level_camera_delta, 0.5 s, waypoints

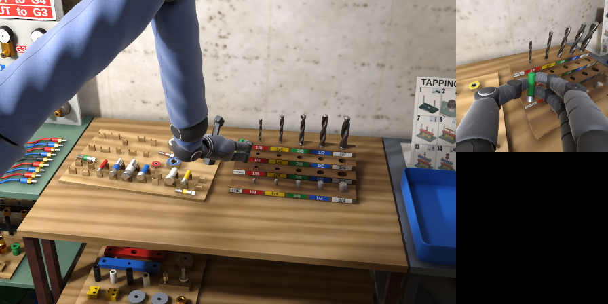R 40 848 1394, 52 44 73, 81 1 -58, 9, tips 0 -18 176, 15 14 178, -15 14 178. Base. Camera 967, 0 53 85, 100 -1 0

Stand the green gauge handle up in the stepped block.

R646511488531513475491t500513495i500490496m500490496 B500500500
